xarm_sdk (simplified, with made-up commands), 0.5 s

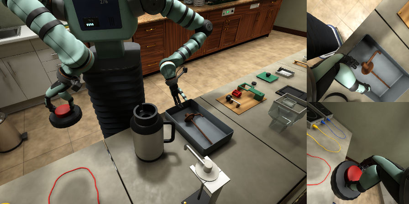R 448 -93 1088, 0 -1 -100, 7 -100 1, 44, tips 19 11 104, 15 69 105, 2 66 104. L 228 371 894, 78 46 -43, 40 17 90, 61, tips 13 -3 104, 17 -78 105, 4 -75 105. Base. Camera 890 205 1453, -78 1 -63, 5 100 -5
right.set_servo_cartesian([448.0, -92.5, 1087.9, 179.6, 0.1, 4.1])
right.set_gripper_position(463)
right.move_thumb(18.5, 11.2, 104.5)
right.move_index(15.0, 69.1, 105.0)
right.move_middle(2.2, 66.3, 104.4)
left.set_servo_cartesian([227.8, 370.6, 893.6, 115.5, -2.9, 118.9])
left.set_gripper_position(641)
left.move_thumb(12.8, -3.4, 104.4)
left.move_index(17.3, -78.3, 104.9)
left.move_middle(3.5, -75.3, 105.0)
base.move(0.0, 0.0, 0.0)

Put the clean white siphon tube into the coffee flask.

right.set_servo_cartesian([448.2, -92.4, 1088.1, 179.6, 0.1, 4.2])
right.set_gripper_position(308)
right.move_thumb(16.5, 55.2, 87.5)
right.move_index(16.8, 39.9, 97.2)
right.move_middle(3.8, 50.0, 99.5)
left.set_servo_cartesian([279.3, 367.5, 960.8, 120.1, 6.0, 129.5])
left.set_gripper_position(636)
left.move_thumb(12.9, -3.2, 104.4)
left.move_index(17.3, -76.2, 105.3)
left.move_middle(3.6, -75.1, 104.9)
